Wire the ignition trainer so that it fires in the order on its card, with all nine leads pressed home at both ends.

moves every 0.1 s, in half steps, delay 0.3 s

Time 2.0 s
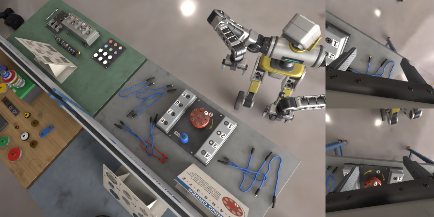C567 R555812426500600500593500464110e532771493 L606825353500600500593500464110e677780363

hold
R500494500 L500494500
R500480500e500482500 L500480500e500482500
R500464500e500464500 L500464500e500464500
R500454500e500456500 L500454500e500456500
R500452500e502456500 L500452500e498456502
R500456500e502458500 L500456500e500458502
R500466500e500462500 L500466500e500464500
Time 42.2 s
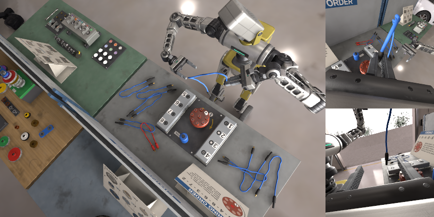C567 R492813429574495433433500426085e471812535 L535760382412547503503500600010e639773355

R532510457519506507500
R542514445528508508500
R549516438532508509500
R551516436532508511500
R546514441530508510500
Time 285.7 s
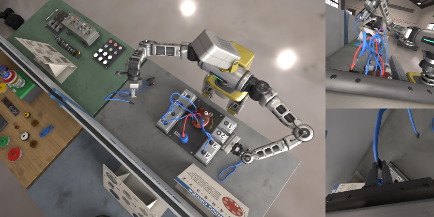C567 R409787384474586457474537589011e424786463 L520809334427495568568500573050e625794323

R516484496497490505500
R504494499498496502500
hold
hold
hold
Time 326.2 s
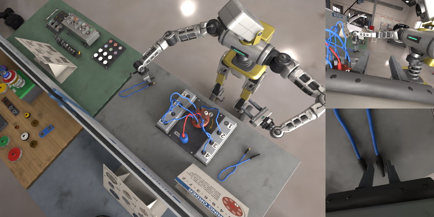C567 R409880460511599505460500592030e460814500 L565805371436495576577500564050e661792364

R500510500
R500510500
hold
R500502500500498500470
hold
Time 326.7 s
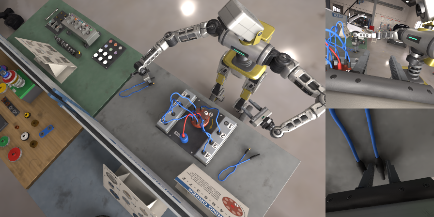C567 R409883460511599505461500592030e460815499 L565805371436495576577500564050e661792364

hold
hold
R500496500
R500480500
R500464500
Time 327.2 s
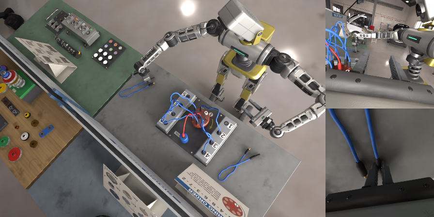C567 R409884460511599505460500591011e460816499 L565805371436495576577500564050e661792364

R500454500
R500448500e494474511
R502446498498500502500
R504444497497500505500
R503430495496498511500
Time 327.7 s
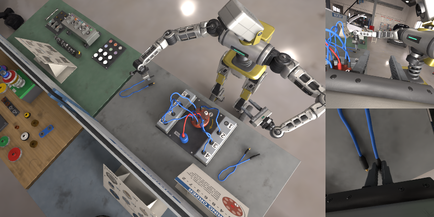C567 R409875460511599505460500592011e459813501 L565805371436495576577500564050e661792364

R505414491494494517500
R506404489491492522500
R508400489489492522500
R508396489487492524500
R508396487487492524500
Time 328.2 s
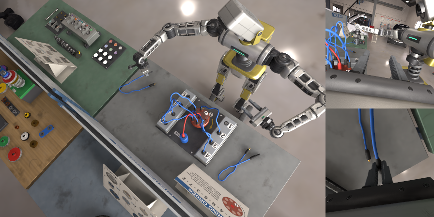C567 R410855458500600501457499590011e459806509 L565805371436495576577500564050e661792364

R508396489489492522500
R510396488487492522500
R512396488487490524500
R518396487485488524500
R525396488485486522500
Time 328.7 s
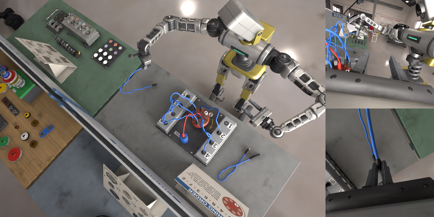C567 R412826455478597489450499587011e460799518 L565805371436495576577500564050e661792364

R531398489483484523500e504478516
R537400490483482523500e509478517
R543404491481480521500
R551406490481478519500
R557408491479476519500
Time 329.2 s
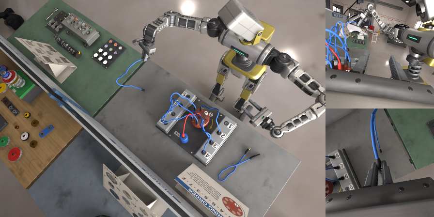C567 R419797452459587471440498580011e461793522 L565805371436495576577500564050e661792364

R564414492479472519500
R568418494478470517500
R574420495476470514500
R580424496475470512500
R585426497475468512500
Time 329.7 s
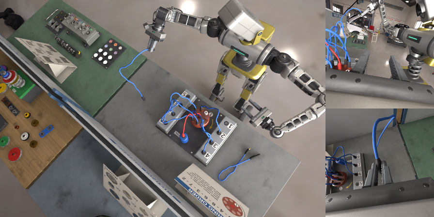C567 R435772450454570445423499564011e463789526 L565805371436495576577500564050e661792364

R587428497475468510500
R587430497475468508500
R587430497475468506500e499488496
R583432500474468504500
R575438501476472504500
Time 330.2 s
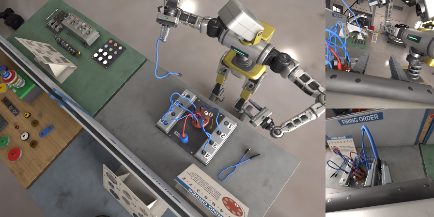C567 R458751449467549419408501538011e464787528 L565805371436495576577500564050e661792364

R557454500482480501500
R538470498488486500500
R518484499494492499500
hold
hold
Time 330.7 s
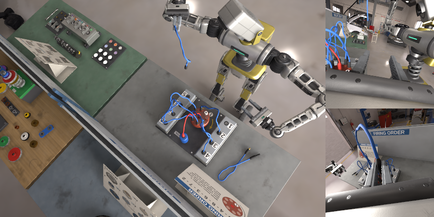C567 R477736449487531406401503514011e463784524 L565805371436495576577500564050e661792364

hold
R500500500
hold
hold
hold
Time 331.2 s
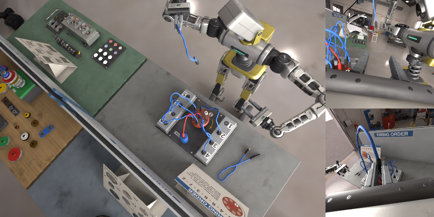C567 R479734449490529405401504512011e463783524 L565805371436495576577500564050e661792364

hold
hold
hold
hold
hold
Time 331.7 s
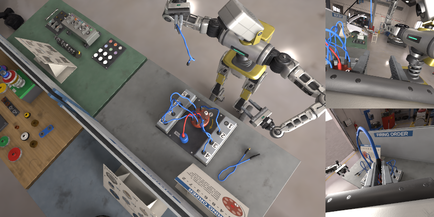C567 R479734449489529405401504512011e463783523 L565805371436495576577500564050e661792364

hold
hold
hold
hold
hold
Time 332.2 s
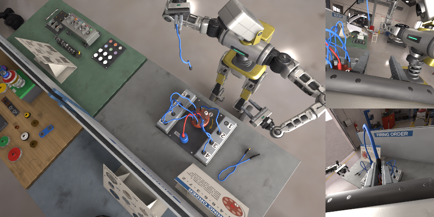C567 R479734449489529405401504512011e463783523 L565805371436495576577500564050e661792364

hold
hold
hold
hold
hold
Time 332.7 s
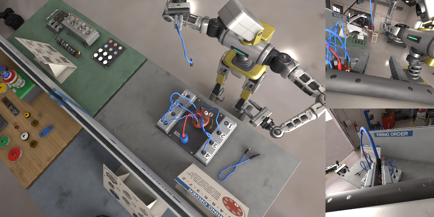C567 R479734449489529405401504512011e463783523 L565805371436495576577500564050e661792364

hold
hold
hold
hold
hold
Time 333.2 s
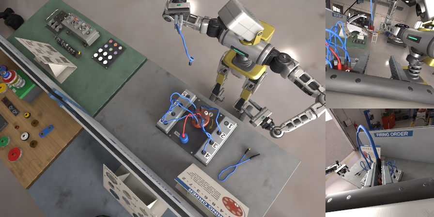C567 R479734449489529405401504512011e463783523 L565805371436495576577500564050e661792364

hold
hold
hold
hold
hold
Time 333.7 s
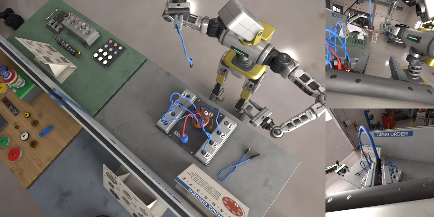C567 R479734449489529405401504512011e463783523 L565805371436495576577500564050e661792364

hold
R517504491498494500500 L500500500500500500535
R538508484496486503500
R559514475494478503500
R576518464492472501500
R580520452490470500500e494510485
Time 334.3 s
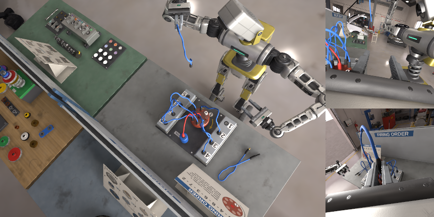C567 R480735448491529405401504510011e463783523 L565805371436495576577500564054e661792364

R576522440490470500500e489508469
R566524429492470501500e483510454
R557526423492472499500
R553526419490476498500 L500502500
R547524420490478498500
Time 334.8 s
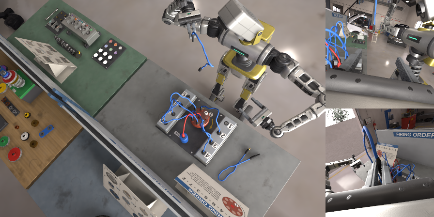C567 R500740437515522404401502486011e461786519 L565805371436495576577500564085e661792364

R541522425492480499500
R534520432494482499500
R525514450496486499500
R515510467496492499500
R508504485
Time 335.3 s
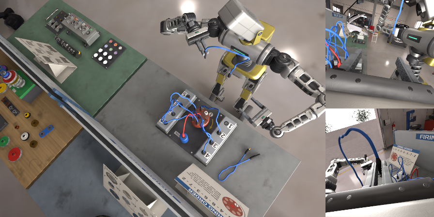C567 R514747415537515408407500463011e456790500 L565805371436495576577500564085e661792364

R503500495
hold
hold
hold
hold
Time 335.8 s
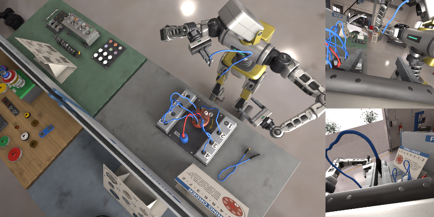C567 R518749407543512411410500456011e456793491 L565805371436495576577500564085e661792364

R500500502
hold
hold
hold
hold
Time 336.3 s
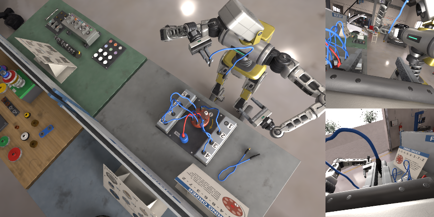C567 R518749407543512411410500456011e456793492 L565805371436495576577500564085e661792364

hold
hold
hold
hold
hold
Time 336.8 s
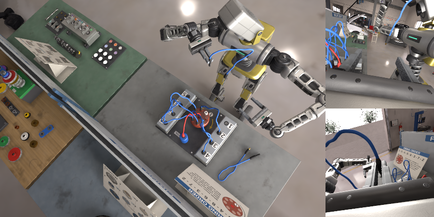C567 R518749407543512411410500456011e456793492 L565805371436495576577500564085e661792364

hold
hold
hold
hold
hold
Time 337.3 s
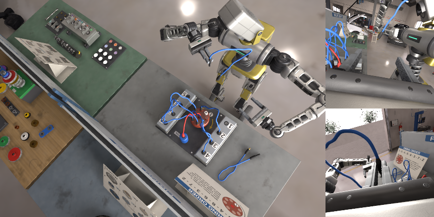C567 R518749407543512411410500456011e456793492 L565805371436495576577500564085e661792364

hold
hold
hold
hold
hold
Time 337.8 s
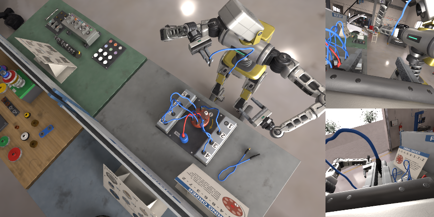C567 R518749407543512411410500456011e456793492 L565805371436495576577500564085e661792364

hold
hold
hold
hold
hold
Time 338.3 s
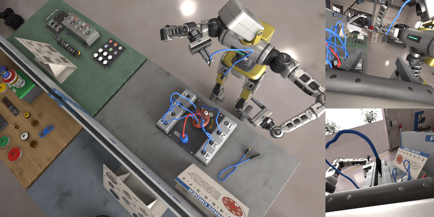C567 R518749407543512411410500456011e456793492 L565805371436495576577500564085e661792364

hold
hold
hold
hold
hold
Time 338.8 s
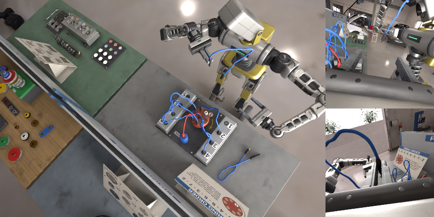C567 R518749407543512411410500456011e456793492 L565805371436495576577500564085e661792364

hold
L498500502500500500465
L491496518496500499500
L479492536488502500500
L468488553482502499500
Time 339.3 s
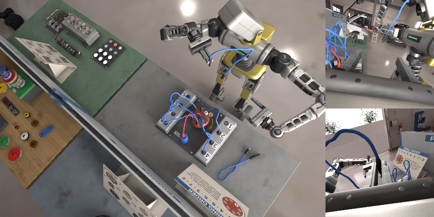C567 R518749407543512411410500456011e456793492 L565805371436495576577500564085e661792364

L458484569477502497500
L453482580474502500500
L450482582472502500500e476476485
Re501496506 L451484578474502500500e467468481
L458484569478500499500
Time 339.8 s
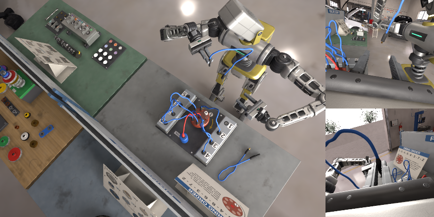C567 R518749407543512411410500456011e456793492 L558802382437505577578508563050e660791364

L470488553484500500500
L479492536488500500500
L488496516
hold
hold
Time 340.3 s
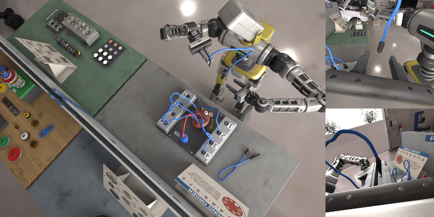C567 R518749407543512411410500456011e456792492 L546798402438523575578521558050e652784359

hold
L500500500
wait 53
L498500502
L490504514498500500500
L482508525496500499500
L476510532
L477510534498500498500
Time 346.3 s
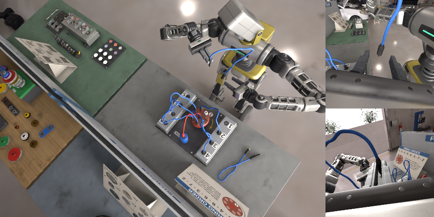C567 R518749407543512411410500456011e456792492 L545797404438525575578523558050e651783358

L478510528
L481508521
L490504512
L499500504500500500460
L502500502500500500460
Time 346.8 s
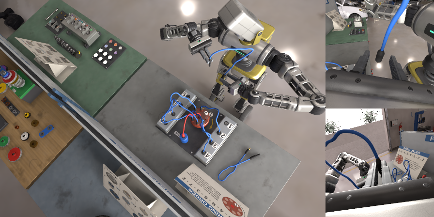C567 R518749407543512411410500457011e456792492 L539800412439527574579523557050e643780355

L500500500500500500464
hold
R498502498 L500502498
R492516489502506498500 L497510490500492498500e505494503
R483532480506514497500 L491518479499484496500e511494504
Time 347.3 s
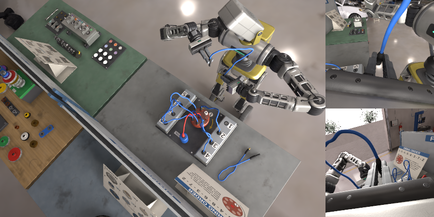C567 R518749407543512411410500456011e456792492 L537801414438527574579523557014e641780355

R473554472506518497500 L485528468501476494500e513496506
R469574466506518497500 L480538459503468493500
R469586468506514497500 L476544451505464491500
R470592474504510499500 L476548445505460491500
R472596478502508500500 L477550443505458491500
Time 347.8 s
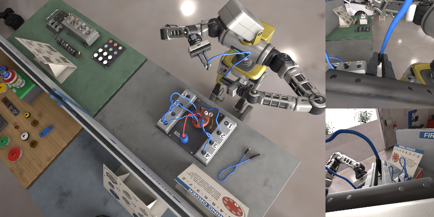C567 R514756403535514408407502465011e456795494 L535805410431529567573521566011e642779355

R475596480502506500500 L477550445505458491500
R477598479502504500500 L477550445505460491500
R477598481502504500500 L477550443507460491500
R478598485500504500500 L477550443509458493500
R480598489500506502500 L479550444509460493500
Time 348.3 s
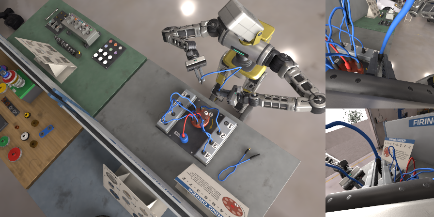C567 R506782395527516405404504474011e458807501 L529818395414532539544512589011e643779356

R485600492498508502500 L485544452507464495500
R490598498496508501500 L487536457505470495500e476514489
R492592503494508501500 L489526469504478497500e482518491
R495582507494510503500 L493518481504484497500e489516494
R499562506494508503500 L497510490e495508497
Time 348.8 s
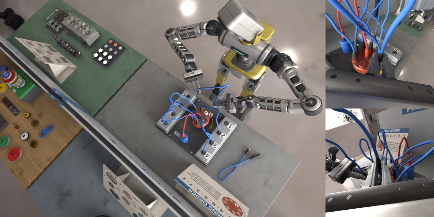C567 R501807392522517404403503478011e462819509 L524830381407537510512503599011e635779353

R501542504496506503500 L499502496500498500500
R500520502
L500500500
hold
hold
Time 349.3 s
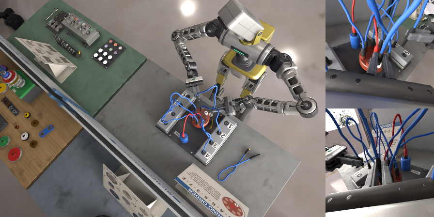C567 R500829393515512402401500485011e472833515 L522836375408539497496500600011e632782352

hold
hold
hold
R493506509 L502504500509506507500
R487512518 L509510505516514512500
R480518525498500502500 L531512530508524511500
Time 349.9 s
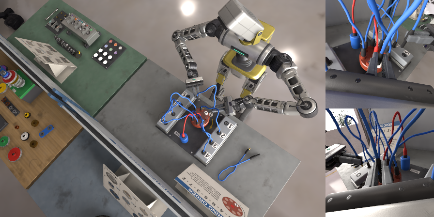C567 R500830393514512402401500486011e472834516 L522836375408538497497500600011e632782352

R474524530 L545510556496532511500
R469532537 L538508561487528508500
R465542538 L517510546482516503500
R463546538500502500500 L477512497487496496500
R465544536 L444516450498476488500
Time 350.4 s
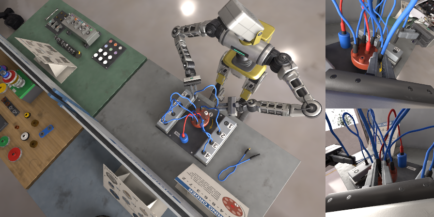C567 R496834398514512402401499486011e472830523 L527838381406531515514496599011e643794354

R470538531 L433516429504468485500
R476530526500502498500 L439514430504468487500
R484526517 L453514444503474491500
R491526509 L466516461503482493500
R494524503 L480520477501490496500
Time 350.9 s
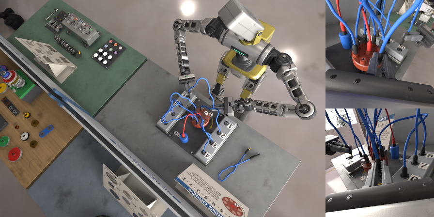C567 R486845408513512402401499486011e475825533 L520841377407537505507502600011e631789351

R498518500 L493524491
R502510500 L500516498500498500500
R502504500
L500500502
hold
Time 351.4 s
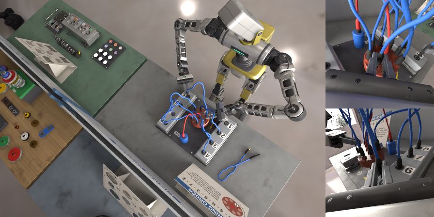C567 R484852411513511401401500487012e477826535 L511847368410542493492501600013e620787349

hold
R500504500502500500500 L500504500
R500510502 L500510502500500502500
R498514500 L500512502
R500518500 L502512500
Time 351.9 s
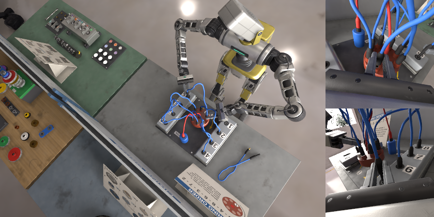C567 R484853411513512401401500487015e478827535 L512847368410542492492501600016e619788349

R500520500 L500512498
R500522500 L500514500
R500522500 L500518500
R500522500 L500520500
R500528500 L498522500
